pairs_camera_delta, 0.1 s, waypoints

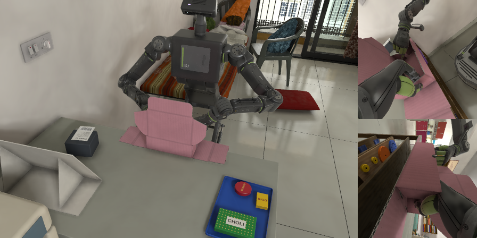R -123 93 1479, -20 91 -37, 93 6 -36, 0, tips 12 44 121, 16 55 125, 6 45 63, -10 43 56, -22 42 51. L 97 81 1467, -6 84 54, 95 21 -22, 1, tips 15 -37 124, 21 -54 125, 5 -54 125, -12 -52 122, -27 -52 109. Base. Camera 1703, 3 -84 -55

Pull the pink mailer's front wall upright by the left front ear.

R: position x=-3 y=+15 z=+12 rotation rx=+1.7 ry=-0.1 rz=+0.2 thumb thumb_x=+6 thumb_y=+26 thumb_z=-14 index index_x=+6 index_y=-32 index_z=-18 middle middle_x=+0 middle_y=+0 middle_z=+0 ring ring_x=+1 ring_y=-1 ring_z=+1 little little_x=+0 little_y=+0 little_z=+0 | L: position x=+0 y=+0 z=+0 rotation rx=+0.1 ry=+0.2 rz=+0.1 grip=+19 thumb thumb_x=+0 thumb_y=+9 thumb_z=+0 index index_x=+1 index_y=-10 index_z=+0 middle middle_x=+0 middle_y=-10 middle_z=+0 ring ring_x=+0 ring_y=-13 ring_z=+0 little little_x=+0 little_y=-13 little_z=+0 | base forward=+0 left=+0 turn_left=+0.0
